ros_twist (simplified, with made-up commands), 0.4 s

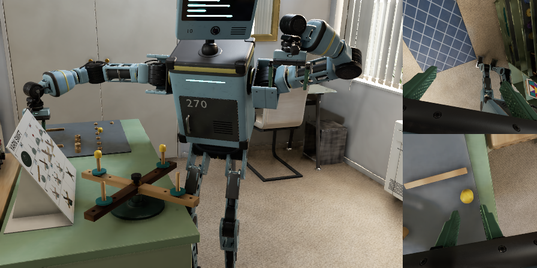R 291 -756 56, 0 0 -100, 54 -84 0, 36. L 320 351 368, 0 -1 -100, 0 -100 1, 110. Base. Camera 1750 452 643, -91 -27 -31, -28 96 1

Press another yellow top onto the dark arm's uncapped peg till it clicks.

right_twist: {linear: {x: 0.044, y: 0.029, z: -0.059}, angular: {x: 0.00, y: 0.00, z: 0.00}}
right_gripper: {position: 0.036}
left_twist: {linear: {x: 0.000, y: 0.000, z: 0.000}, angular: {x: 0.00, y: 0.00, z: 0.00}}
left_gripper: {position: 0.110}
cmd_vel: {linear: {x: 0.000, y: 0.000}, angular: {z: 0.000}}
